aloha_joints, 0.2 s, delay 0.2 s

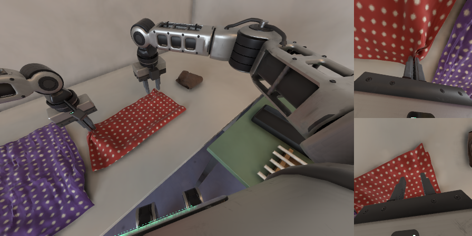R joints 89 14 -90 67 86 -85 37, 549 -49 879, 9 3 -100, 29 -96 0, 38. L joints 98 45 -112 99 93 -73 -105, 457 213 829, 0 0 -100, -39 92 0, 3. Torso joints 345. Base. Head -17 52. Camera 112 -22 1212, 59 -18 -78, -30 -96 0
[1.709, 0.785, -1.958, 1.725, 1.628, -1.266, -1.831, 0.03, 1.545, 0.241, -1.568, 1.175, 1.494, -1.484, 0.639, 0.35, 0.345, 0.000, 0.000, 0.000, -0.301, 0.900]

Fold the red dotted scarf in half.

[1.707, 0.785, -1.959, 1.725, 1.626, -1.264, -1.830, 0.04, 1.562, 0.204, -1.555, 1.397, 1.510, -1.539, 0.838, 0.35, 0.346, 0.000, 0.000, 0.000, -0.300, 0.900]
